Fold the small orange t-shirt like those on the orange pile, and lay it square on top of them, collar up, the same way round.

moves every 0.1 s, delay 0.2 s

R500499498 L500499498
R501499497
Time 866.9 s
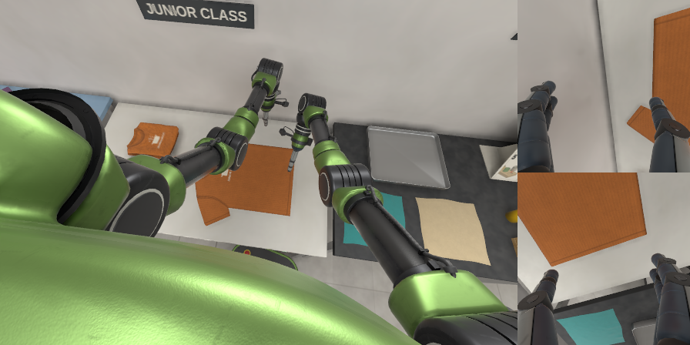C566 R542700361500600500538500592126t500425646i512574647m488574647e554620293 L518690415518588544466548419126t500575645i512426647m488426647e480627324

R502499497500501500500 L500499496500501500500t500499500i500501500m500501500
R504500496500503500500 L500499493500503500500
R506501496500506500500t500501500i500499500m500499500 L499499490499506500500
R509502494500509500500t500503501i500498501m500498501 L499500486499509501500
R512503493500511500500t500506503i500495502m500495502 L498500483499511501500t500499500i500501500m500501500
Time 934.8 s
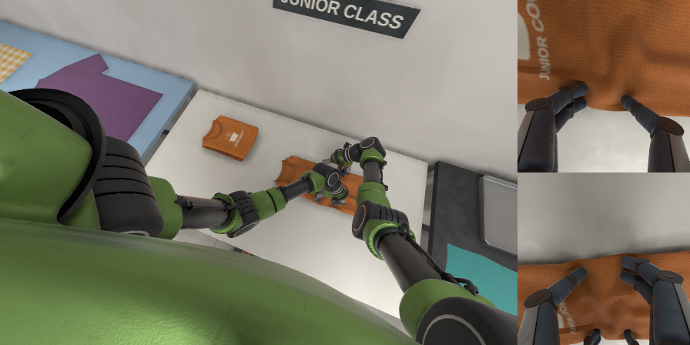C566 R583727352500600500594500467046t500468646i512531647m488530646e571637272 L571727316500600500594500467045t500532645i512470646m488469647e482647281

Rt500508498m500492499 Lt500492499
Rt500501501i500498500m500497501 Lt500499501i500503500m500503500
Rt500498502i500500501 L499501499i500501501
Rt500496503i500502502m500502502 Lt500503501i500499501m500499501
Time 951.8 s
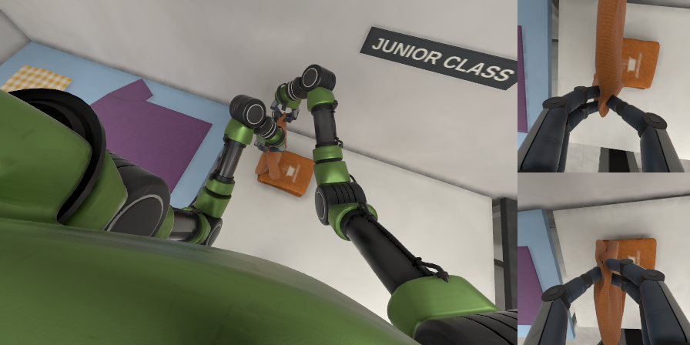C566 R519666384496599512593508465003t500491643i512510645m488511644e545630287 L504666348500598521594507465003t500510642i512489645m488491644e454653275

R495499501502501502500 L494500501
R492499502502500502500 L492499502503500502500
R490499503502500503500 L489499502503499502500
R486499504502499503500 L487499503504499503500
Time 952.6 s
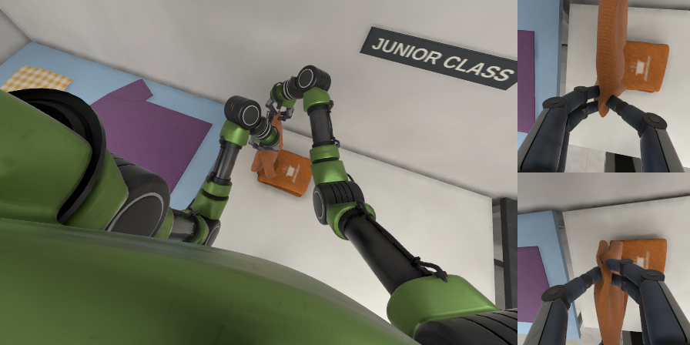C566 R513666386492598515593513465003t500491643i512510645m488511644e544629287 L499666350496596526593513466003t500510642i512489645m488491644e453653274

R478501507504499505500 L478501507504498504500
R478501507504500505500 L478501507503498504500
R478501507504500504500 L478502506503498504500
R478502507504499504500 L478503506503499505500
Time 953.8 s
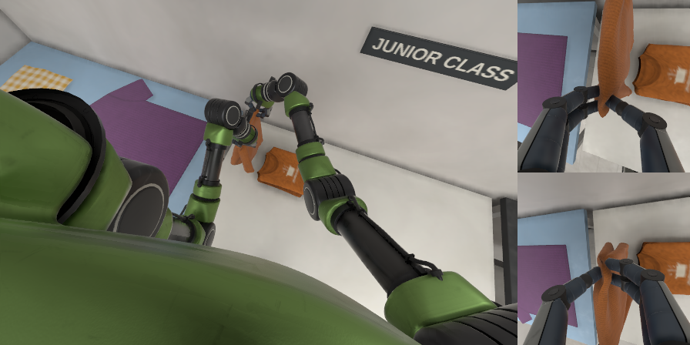C566 R493671396480595525591528469002t500491643i512510645m488511644e539626292 L479671360483593534592527471003t500510642i512489645m488490644e451653272

R494507500 L495507501
R497505500 L497505500500500501500
R498503500 L498503499
L499501499
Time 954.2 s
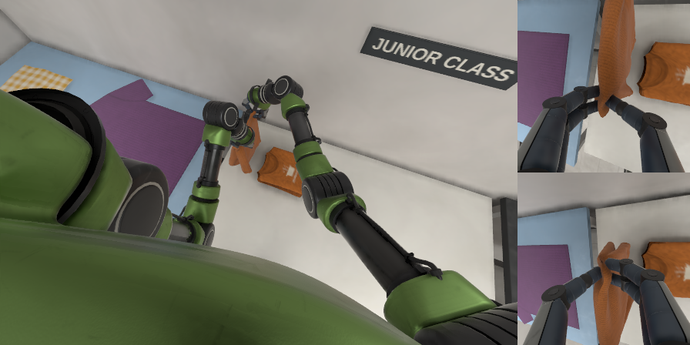C566 R490674397478594525591529469002t500491643i512510645m488511644e537624293 L476674361482592534592528472003t500510642i512489645m488490644e451653271

hold
hold
hold
hold
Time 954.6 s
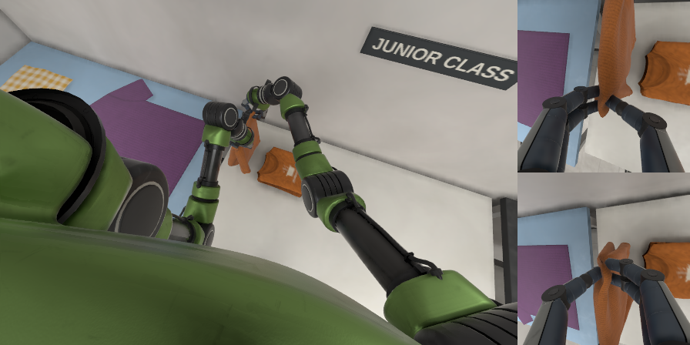C566 R490674397478594525591529469002t500491643i512510645m488511644e537624293 L476674361481592533592529472003t500510642i512489645m488490644e450653271

hold
hold
R501499498
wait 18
L501500498
R501500498 L501501498
R502503498 L501503498
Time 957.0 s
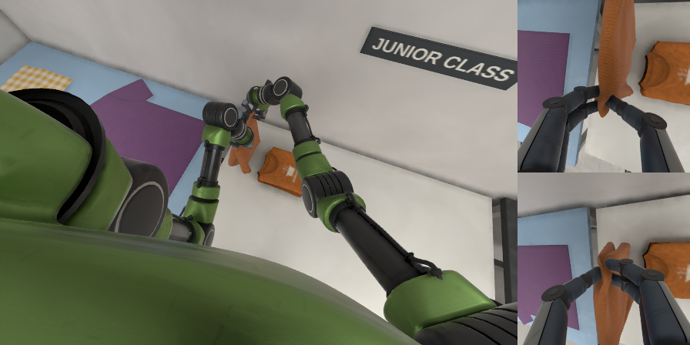C566 R489675395478594525591529469002t500491643i512510645m488511644e537624291 L475675359481592533592529472003t500510642i512489645m488490644e450653268

R502505498 L502505498
R503508498500500501500 L503507498
R504509497 L504509498499500501500
R506511496 L505511497
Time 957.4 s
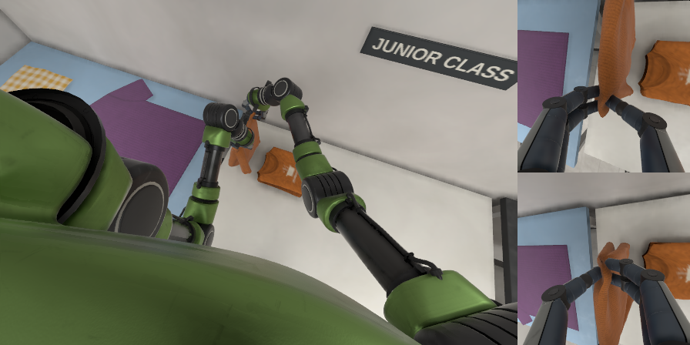C566 R490676397478594525591529469002t500491643i512510645m488511644e537624293 L476676361481592533592529472003t500510642i512489645m488490644e450653270

R507512496499499500500 L507512496
R510512495 L510512495499500501500
R512512494499500500500 L513512494498500501500
R516511492 L516512492
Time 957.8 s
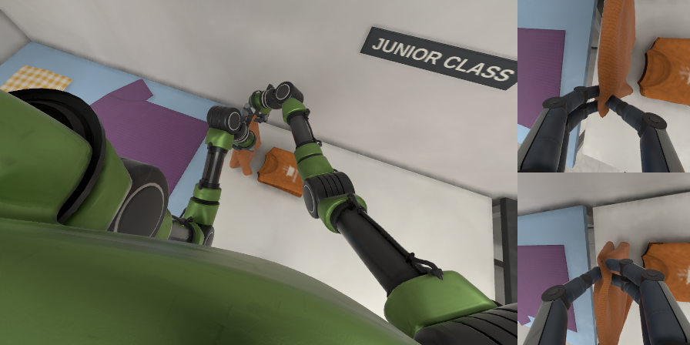C566 R492680397478594525590529469002t500491643i512510645m488511644e538625293 L477679361481593532591529472003t500510642i512489645m488490644e450653270

R518510491499500501500 L518510491498500500500
R520509490 L520508491498500500500
R520507491 L520507491498500501500
R520505491 L520505491
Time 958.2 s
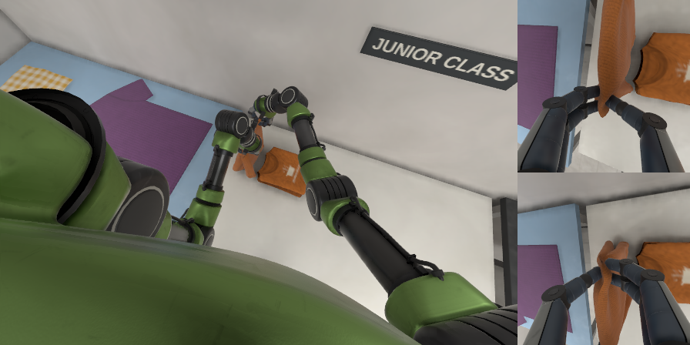C566 R497683395478595524590529469002t500491643i512510645m488511644e540626291 L482683359480593530591529471003t500510642i512489645m488490644e450653269

R521504491499500501500 L520504491499500501500
R521503491 L521504491499500501500
R521504490499500502500 L521503491
R521503490 L521503490499500501500
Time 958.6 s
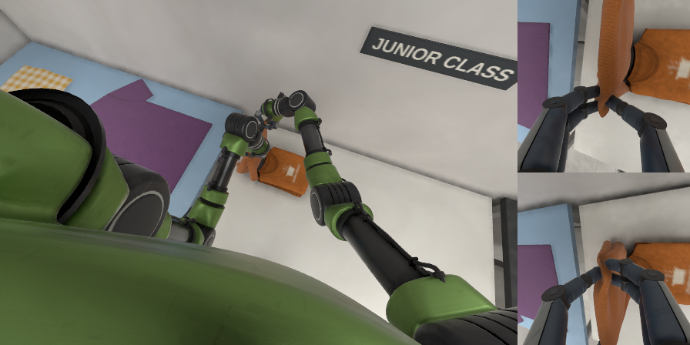C566 R502686390477595523590530469002t500491643i512510645m488511644e543630286 L488686354479593529591530471003t500510642i512489645m488490644e450653267

R521503491 L521503491
R520505491500500501500 L520505491500500501500
R520505491 L519506491500500502500
R519507491500500502500 L518507491
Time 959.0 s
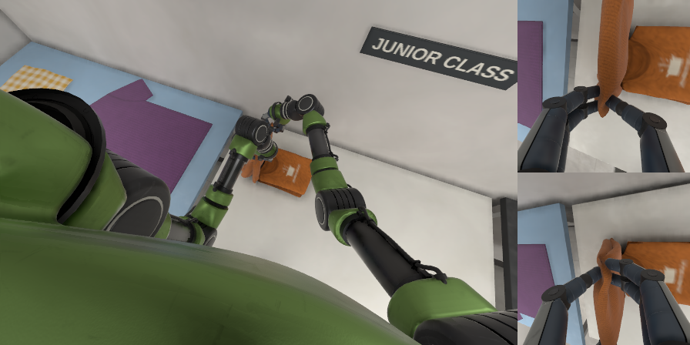C566 R509687387475594522590531469002t500491643i512510645m488511644e546632284 L495687351477593527591530471003t500510642i512489645m488490645e451653268

R518508491 L519508491499500502500
R518510492500500502500 L518510492
R517511492 L518511492499500501500
R517512492500500502500 L518512492499500501500
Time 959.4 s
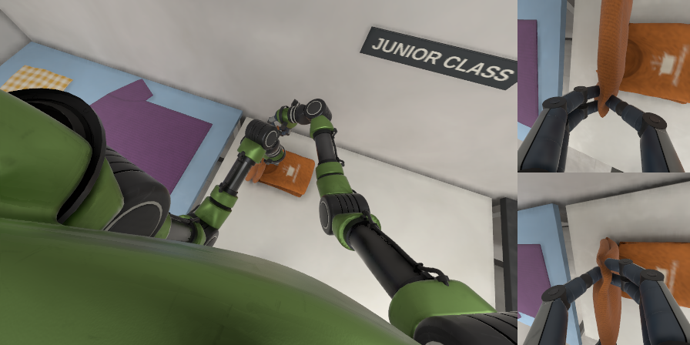C566 R515690385474594522589532469002t500491642i512509644m488511644e549635281 L500690349475593527590532471003t500510642i512489645m488490645e452653269

R517512492 L517512492
R517512492 L517512492500500501500
R517512492 L517512492500500501500
R517512492 L517512492
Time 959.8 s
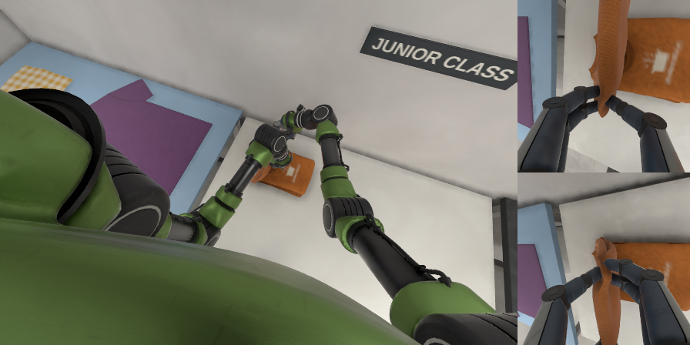C566 R520694383472593522589534469002t500491642i512509644m488511644e551636279 L506694347474593526590533470003t500510642i512489645m488490645e453653270

R517513492 L517512492
R517513492 L516512492499500500500
R517512492 L516512492
R516512493500500501500 L516512493
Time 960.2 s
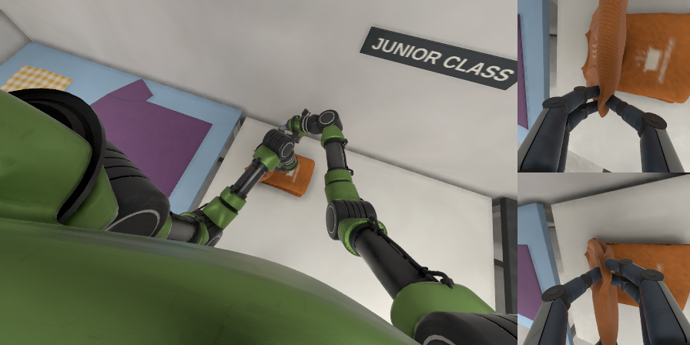C566 R526698381472593522589534469002t500491642i512509644m488511644e553637278 L511698345473593526589534470003t500509642i512489645m488490645e454653271

R517511493 L517512493
R516512493 L517513492500500500500
R516512493 L516513492
R516513493499500500500m500482492 L516513492499500500500
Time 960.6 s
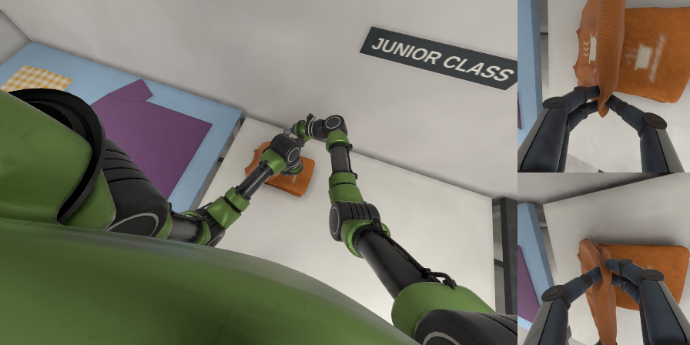C566 R531702379471593522589535469002t500491642i512509644m488511644e555638277 L517702343473593525589534470003t500509642i512489645m488490645e456653272

R516513492 L516513493
R515513492 L516513493
R516513493 L515513493
R516513493 L515513492
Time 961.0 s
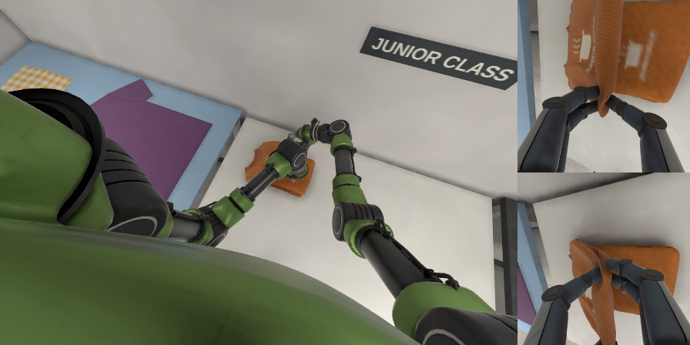C566 R536706377471593521589535469002t500491642i512509644m488510644e557638276 L522706341473593524589534470003t500509642i512489645m488490645e458653274

R515513493 L515514492
R514514493 L514514493499500500500
R514514493500500499500 L514514494
R514515493 L514515494
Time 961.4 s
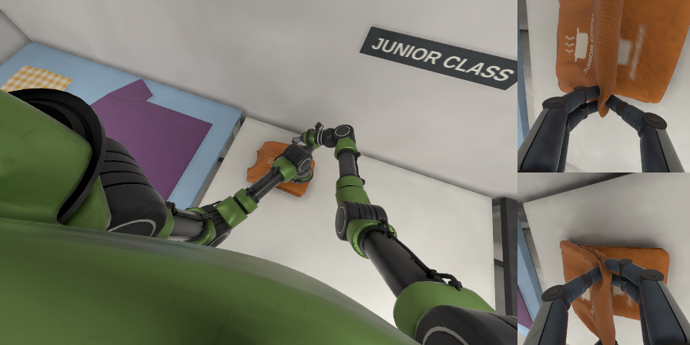C566 R541711375471593521589534469002t500491642i512509644m488510644e559638276 L527711339473593524589534470003t500509642i512489645m488490645e460652275

R514515493 L514515493499501499500
R514515493500500499500 L514515493
R514514493499500498500 L514514493
R514514493 L514515493499500498500
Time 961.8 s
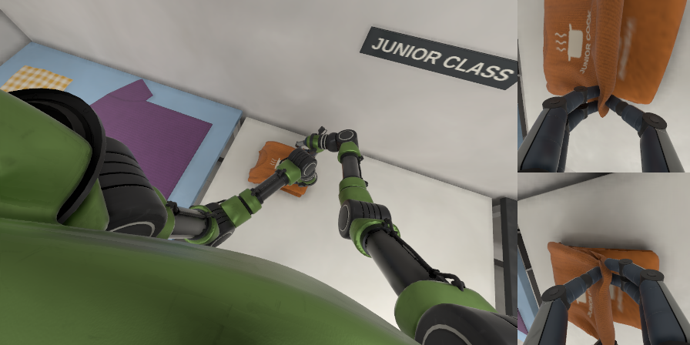C566 R546716373472594521589534469002t500491642i512509644m488510644e561637277 L531716337473593523589534469003t500509642i512489645m488490645e463652276

R514514493 L514514493
R514513494500501498500 L513513494
R512511494 L513511494500500498500
R510509494 L511510495
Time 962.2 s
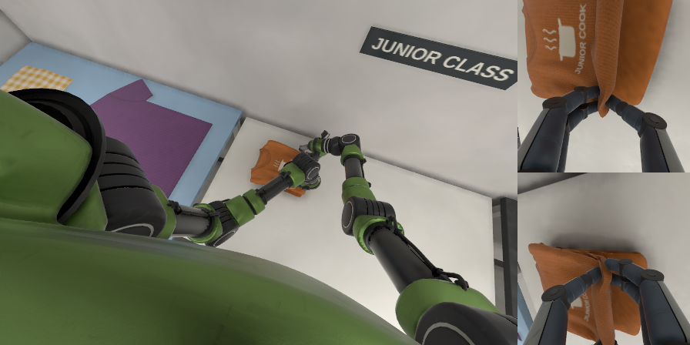C566 R550721371473594520589532469002t500491642i512509644m488510644e563636279 L536721335474594522589532469003t500509642i512489645m488490645e465651278

R509508495499500499500 L509509495500501498500
R508506496499500499500 L507507496
R506505496 L506505496
R504503497 L505503497500500499500
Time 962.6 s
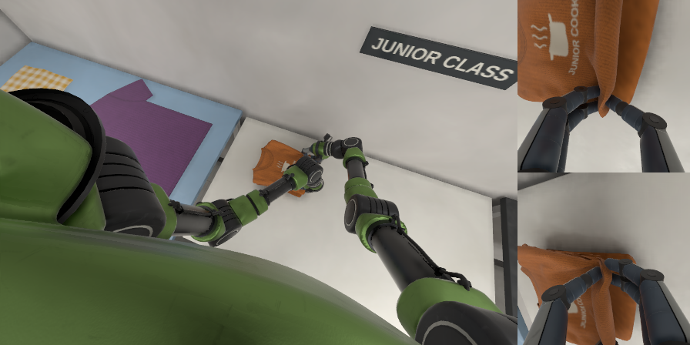C566 R554725370475595520590531468002t500491642i512509644m488510644e565635279 L540724334475594522590531469003t500509642i512489645m488490645e467651278

R503502497500500499500 L503502498
hold
hold
hold
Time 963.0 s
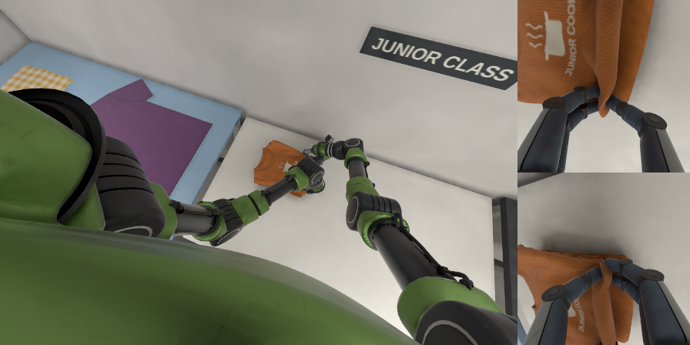C566 R556726370476595520590530468002t500491642i512510644m488511644e566634281 L541726333476595522590530469003t500510642i512489645m488490645e468650279

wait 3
L501501499
R502500498 L502501498
R504501497 L504502497
R506501496 L505502497
R507502496 L507503496
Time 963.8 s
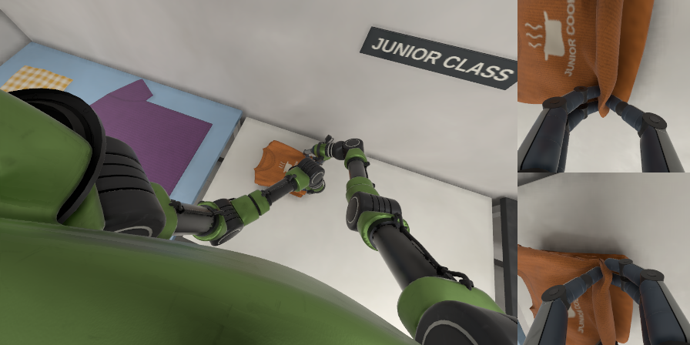C566 R556726369476595520590530468002t500491642i512510645m488511644e566634281 L542726333476595522590530469003t500510642i512489645m488490645e469650279

R507502496 L507503496
R506502496 L506503496
R505501497t500522487 L504503497
Rt500516492i500487494m500487495 L503502498t500484492i500515494m500513494
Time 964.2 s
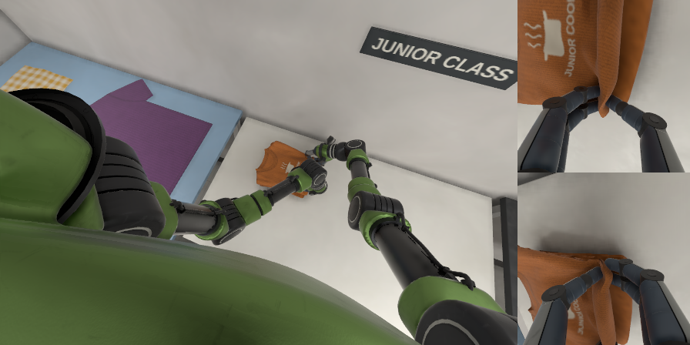C566 R558727369476595520590530468002t500491642i512510645m488511644e567633281 L544726332476595522590530469003t500510642i512489645m488490645e470650280

R502500498t500501500i500500499m500499500 L502502498t500499499i500502499m500500499
R502499498t500490503i500508502m500507502 Lt500510503i500493501m500492502
Rt500488503i500509502m500508502 L501501498t500511503i500492501m500491502
R501499498t500485503i500512502m500512502 L501500498t500514503i500489501m500488502
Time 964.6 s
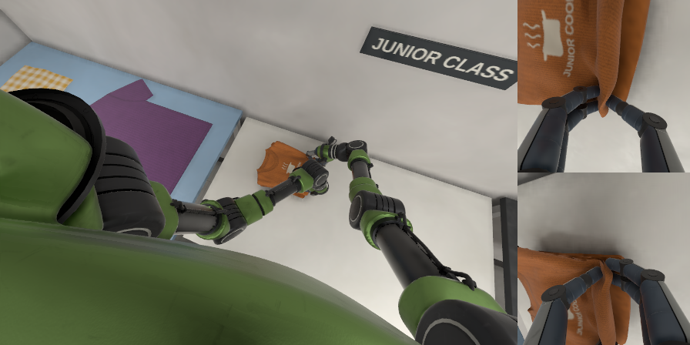C566 R559727368476595520590530468004t500490643i512511645m488512645e568633281 L545726332476595522590530469005t500511643i512487645m488488645e471650280

R500499498t500489502i500506501 Lt500512502i500491501m500490501
R500499498t500487501i500506500m500514501 L500500499t500513502i500490501m500488501
R500499498t500495500m500513501 L500500499t500512501i500494500m500495500
R501498498i500505500m500515501 L500500499t500512501m500497500
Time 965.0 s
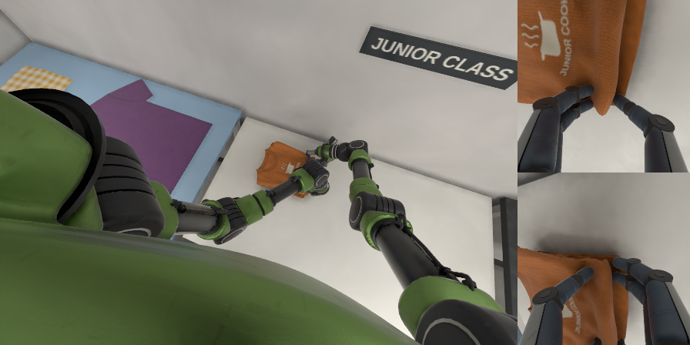C566 R560727368476595520590530468028t500476646i512521647m488519646e568633281 L546726332476595522590530469029t500523645i512477646m488477647e471650280

Rt500499500i500505500m500513501 L500500499t500513500i500497500m500498500
R501498498i500505500m500510500 L501498499t500501500
Rt500497500i500505500m500504500 Lt500498499i500496500m500496500
R500497498i500504500m500497500 L501497498i500497500
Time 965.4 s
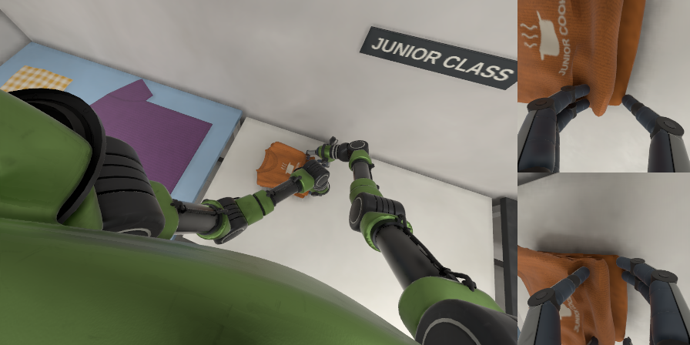C566 R560726368476595520590530468042t500471646i512526647m488534647e568634280 L546726331476595522590530468047t500536646i512472646m488472647e472650280

R500495498t500497500i500503500m500495500 L500496498i500497500m500497500
R501493498 L501494499
R501491499 L501493499
R502489498 L502489499
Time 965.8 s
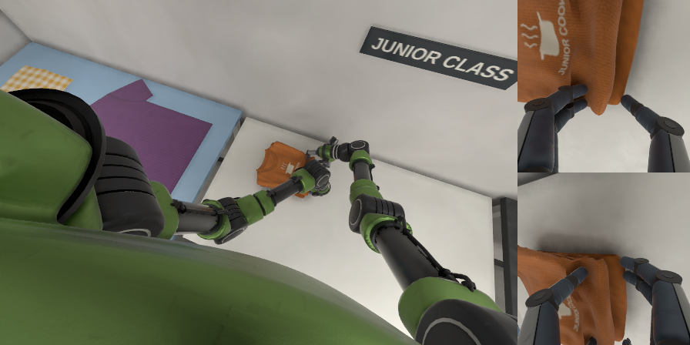C566 R561726367476595520590530468047t500468646i512531647m488534647e568634279 L546726331476595522590530468046t500533645i512469646m488469647e472649280

R503485498m500499500 L503485498
R504480497 L504481497
R506476497 L505477495
R508473496 L507473494
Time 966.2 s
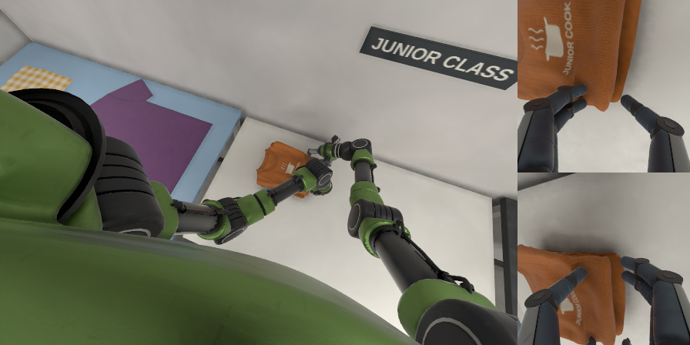C566 R562722367476595520590530468047t500467646i512531647m488532647e567636276 L547722331476595522590530469047t500533645i512468646m488469647e472649280

R510469497 L508469494
R511467496 L510467493
R513466496 L512466493
R514468494 L513468492
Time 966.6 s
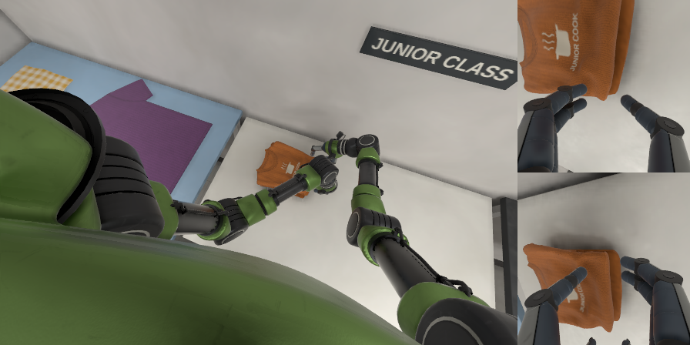C566 R564714366476595520590530468047t500467646i512531647m488532647e567639272 L550714329477595522590530468047t500533645i512468646m488469647e472649279

R515470494 L514470492
R515473494 L514473492
R513477495 L513477493
R511483496 L510483494
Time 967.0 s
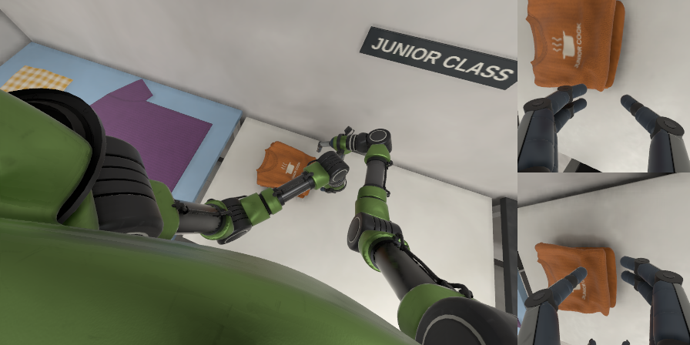C566 R569704365476595520590530468047t500467646i512531647m488532647e568641268 L554704327477595522590530469047t500533645i512468646m488469647e474649279

R507487497 L507487496
R504492498 L504492497
hold
hold
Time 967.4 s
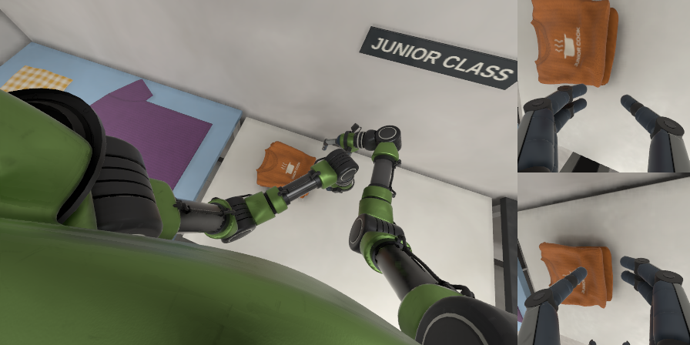C566 R573698364476595520590530468047t500467646i512531647m488532647e569641268 L558698326476595522590530468047t500533645i512468646m488469647e477648280

R499499499
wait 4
R497499500 L498500500
L497500501
hold
hold
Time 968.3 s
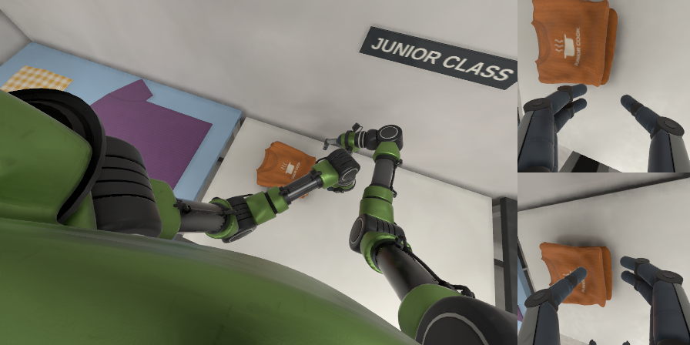C566 R573698364476595520590530468047t500467646i512531647m488532647e569641267 L558698325476595522590530469047t500533645i512468646m488469647e478648280

hold
L499499499
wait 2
L497499500
L495499501499500499500
L492500502
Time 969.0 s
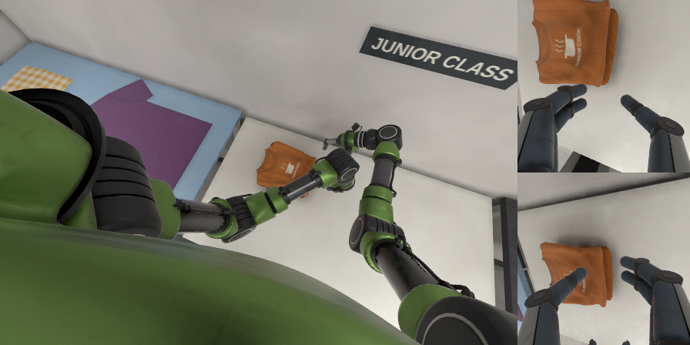C566 R573698364476595520590530468047t500467646i512531647m488532647e569641267 L558698326476595522590530469047t500533645i512468646m488469647e478648280

L489500503
L485500504499500498500
L482499505499500497500
L477500507498499496500
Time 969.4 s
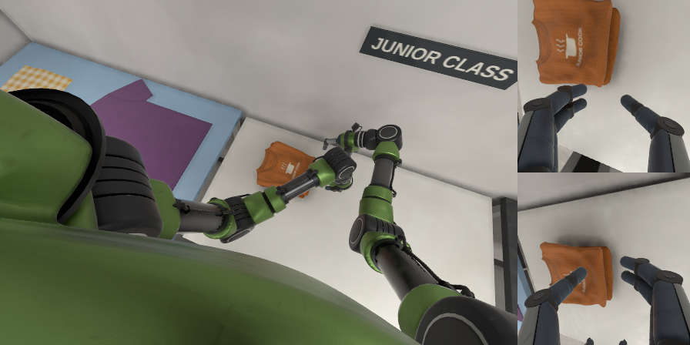C566 R573698364476595520590530468047t500467646i512531647m488532647e569641267 L556698326477595521590529468047t500533645i512468646m488469647e476648280

L474500508498499496500
L470501510497499495500
L467501511497499495500
L464502512497499494500
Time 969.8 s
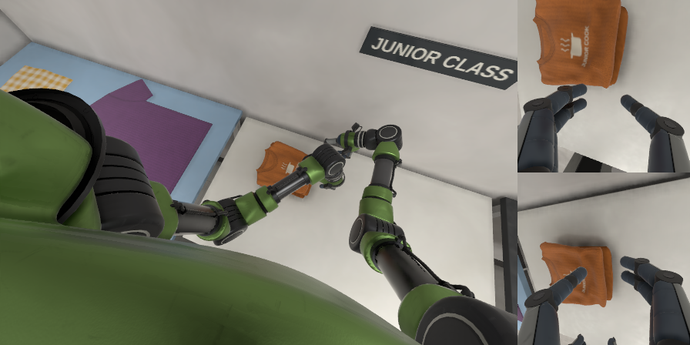C566 R573698364476595520590530468047t500467646i512531647m488532647e569641267 L550698329481596519592525468047t500533645i512468646m488469647e470650279

L463502512496498493500
L462503513496498492500
L462503513496498492500
L462503513496498492500
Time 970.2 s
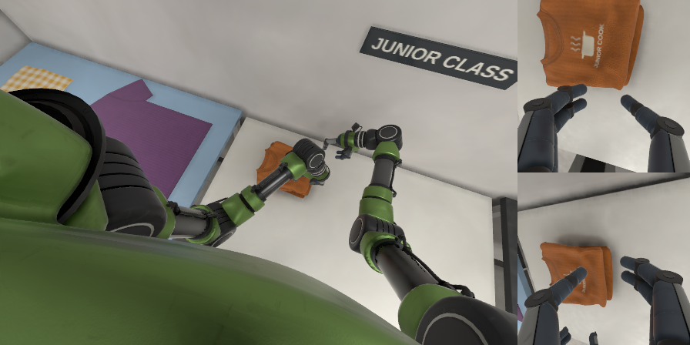C566 R573698364476595520590530468047t500467646i512531647m488532647e569641267 L539699332487598515593518469047t500533645i512468646m488469647e462652276

L462503513496498492500
L462504513496498491500
L462504513496498491500
L462504513495498491500
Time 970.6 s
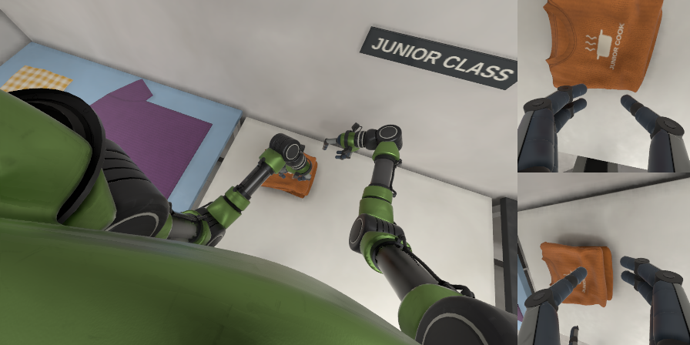C566 R573698364476595520590530468047t500467646i512531647m488532647e569641267 L527700337496599510595507470047t500533645i512468646m488469647e455653272

L462504513495498491500
L462505514495497490500
L461506514494497489500
L461506514494497488500
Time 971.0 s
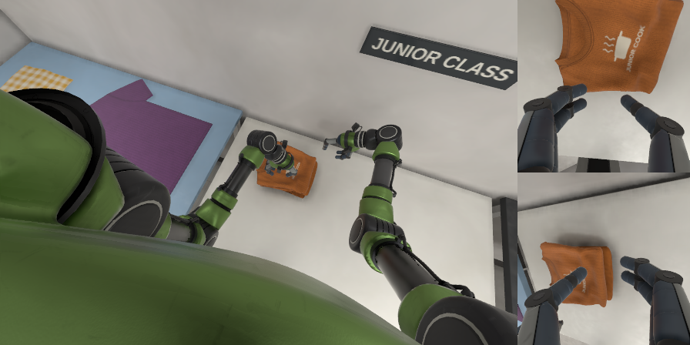C566 R573698364476595520590530468047t500467646i512531647m488532647e569641268 L516701341506600505596496472047t500533645i512468646m488469647e451653269

L461506514494497488500
L461507514494497487500
L462508514495496487500
L463509514495496486500
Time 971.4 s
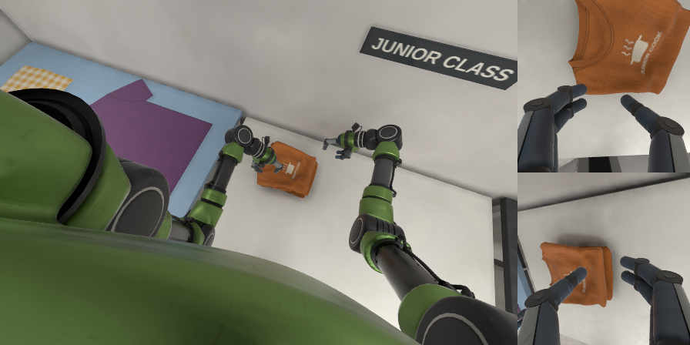C566 R573698364476595520590530468047t500467646i512531647m488532647e569641268 L504703345519598499595481476047t500533645i512468646m488469647e450653268

L464510513496496486500
L465511512496496485500
L466512511496496485500
L468514510497496485500
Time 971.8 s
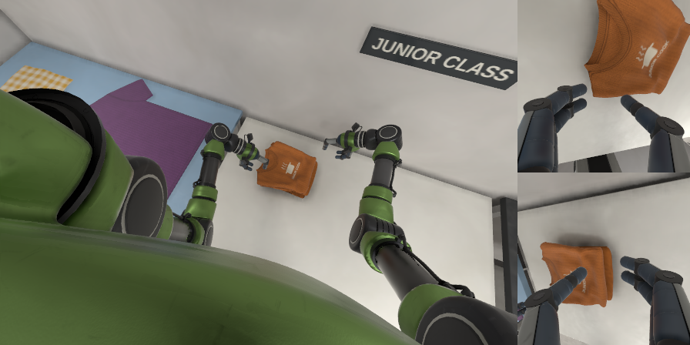C566 R573698364476595520590530468047t500467646i512531647m488532647e569641267 L492706350534594494592465482047t500533645i512468646m488469647e449653270

L471516508497496485500
L475518506498496485500
L478518505498496486500
L482518504499496488500
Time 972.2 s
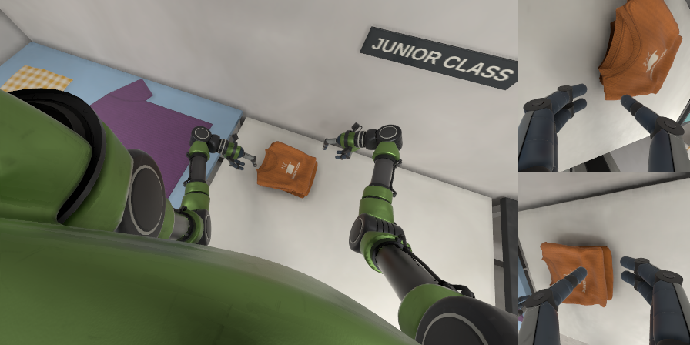C566 R573698364476595520590530468047t500467646i512531647m488532647e569641267 L482711353550586493585449487047t500533645i512468646m488469647e448653275

L485516503499497490500
L488514502499498492500
L491510501499499494500
L494507501500499496500
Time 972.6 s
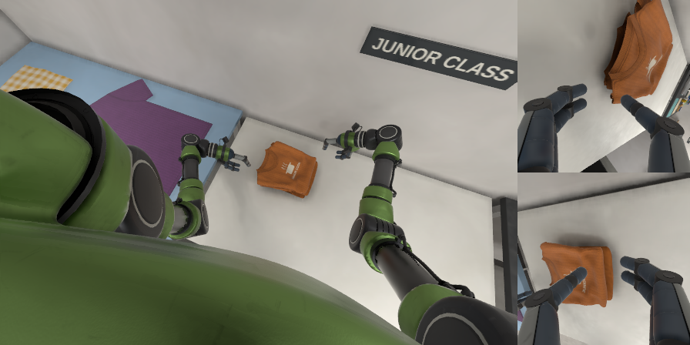C566 R573698364476595520590530468047t500467646i512531647m488532647e569641267 L476716355563578493577437492047t500533645i512468646m488469647e445652282

L496504500500499498500
hold
hold
hold
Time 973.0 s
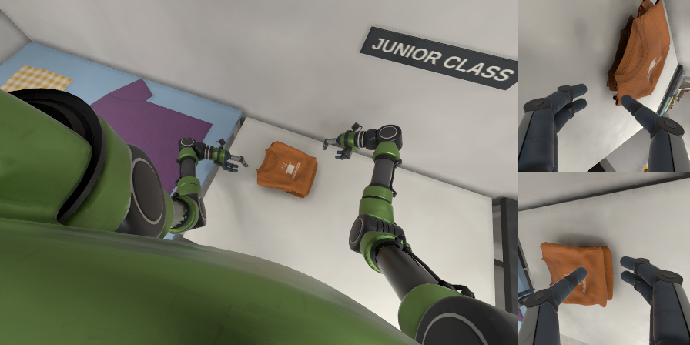C566 R573698364476595520590529468047t500467646i512531647m488532647e569641267 L474719356567574494573432493047t500533645i512468646m488469647e444651286

hold
hold
L501499498
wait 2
L501499499
hold
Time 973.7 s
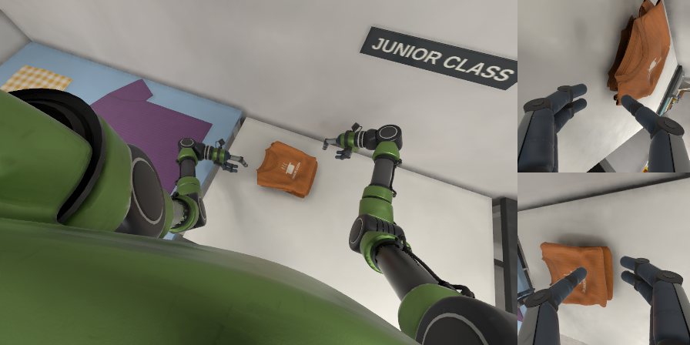C566 R573698364476595520590529468047t500467646i512531647m488532647e569641267 L473719355567574494573432493047t500533645i512468646m488469647e444651285

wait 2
L501499498
L502499497
L503499494500499501500
L505499492500498503500t500501500m500499500
L508500489500497504500
